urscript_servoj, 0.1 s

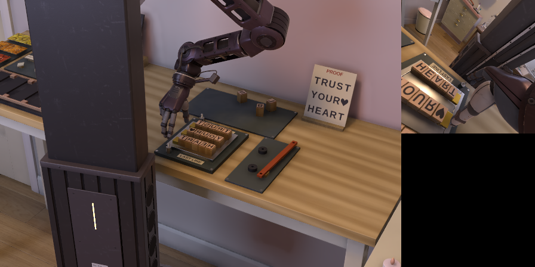R joints 25 46 -90 109 -111 68 77, 135 -130 889, -1 1 -100, -96 28 1, 81, tips 12 -9 104, 19 88 105, 5 83 106, -9 34 55, -18 32 50. Torso joints 898. Base. Camera -1359 -616 1858, 81 23 -53, 27 -96 -1
servoj([0.4428, 0.8051, -1.5671, 1.8985, -1.9308, 1.1913, 1.3426])
rq_move(0)
set_thumb([0.012, -0.009, 0.104])
set_index([0.019, 0.088, 0.105])
set_middle([0.005, 0.083, 0.106])
set_ring([-0.009, 0.034, 0.055])
set_little([-0.018, 0.032, 0.050])
set_torso([0.898])
set_base([0.000, 0.000, 0.0000])

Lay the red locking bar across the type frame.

set_thumb([0.012, -0.010, 0.103])
set_index([0.020, 0.089, 0.104])
set_middle([0.005, 0.090, 0.105])
set_little([-0.018, 0.032, 0.049])
set_base([0.000, 0.000, 0.0001])
